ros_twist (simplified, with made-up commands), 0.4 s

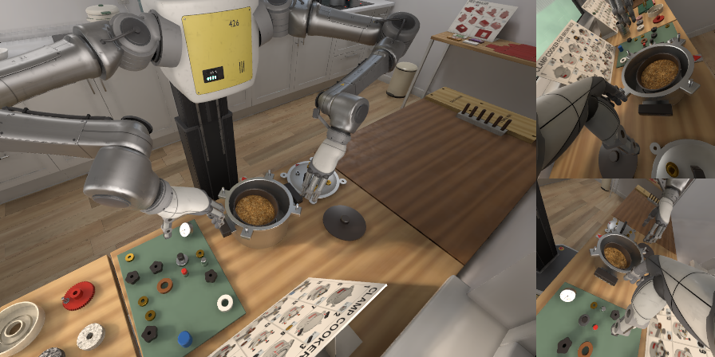R 469 -318 213, -11 -13 -99, 14 98 -14, 92, tips 10 -3 134, 25 105 137, 6 106 135, -11 107 131. L 513 55 161, -13 8 -99, -38 92 13, 88, tips 10 -1 135, 25 -105 136, 7 -106 135, -12 -107 131. Base. Camera 839 -387 703, -55 44 -71, 61 79 2

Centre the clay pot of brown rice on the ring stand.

right_twist: {linear: {x: -0.002, y: 0.163, z: -0.044}, angular: {x: -0.21, y: 0.12, z: 0.62}}
right_gripper: {position: 0.093}
right_thumb: {thumb_x: 0.001, thumb_y: -0.017, thumb_z: -0.002}
right_index: {index_x: 0.000, index_y: 0.000, index_z: 0.000}
right_middle: {middle_x: 0.000, middle_y: 0.003, middle_z: 0.000}
right_ring: {ring_x: 0.000, ring_y: 0.000, ring_z: 0.000}
left_twist: {linear: {x: -0.185, y: -0.127, z: 0.014}, angular: {x: 0.13, y: 0.19, z: -0.23}}
left_gripper: {position: 0.094}
left_thumb: {thumb_x: -0.001, thumb_y: 0.011, thumb_z: -0.001}
left_index: {index_x: 0.000, index_y: -0.005, index_z: -0.002}
left_middle: {middle_x: 0.000, middle_y: -0.002, middle_z: 0.000}
left_ring: {ring_x: 0.000, ring_y: 0.000, ring_z: 0.000}
cmd_vel: {linear: {x: 0.000, y: 0.000}, angular: {z: 0.000}}
